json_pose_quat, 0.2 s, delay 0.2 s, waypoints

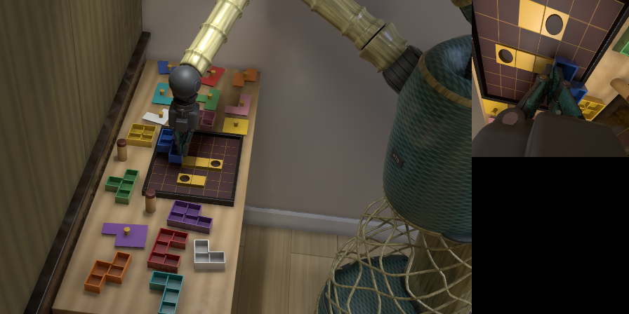R 726 -287 70, 0 0 -100, 92 -39 0, 2. Camera 1086 1117 1291, -27 -71 -65, -95 29 7
{"arm": {"position": [0.726, -0.287, 0.070], "rotation": [0.001, -0.834, -0.552, 0.000], "gripper": 0.002}}

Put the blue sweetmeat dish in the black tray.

{"arm": {"position": [0.726, -0.305, 0.065], "rotation": [-0.002, -0.834, -0.552, 0.002], "gripper": 0.000}}
